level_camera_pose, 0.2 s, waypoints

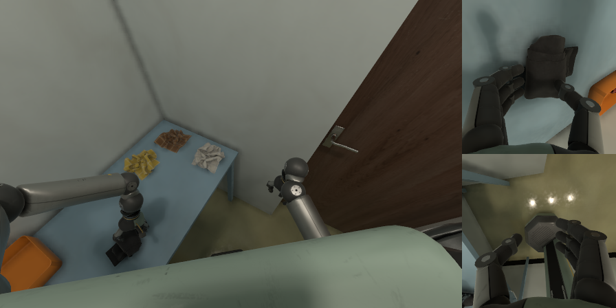R 218 721 292, 0 100 2, 85 1 -52, 57, tips 0 -38 145, 23 36 147, 0 36 147, -23 36 147. L -439 810 145, -33 89 -31, -66 -45 -60, 50, tips 0 35 145, 23 -33 147, 0 -33 147, -23 -33 147. Base. Head -9 54. Camera 1657, 0 81 58, 100 0 0
R555680323500600502585501448057t500500500i500500500m500500500r500500500 L390703286467589469434455440050t500500500i500500500m500500500r500500500 B500500500 E500500

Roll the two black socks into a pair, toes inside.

Ri500501500 L390705286466589469435454440051
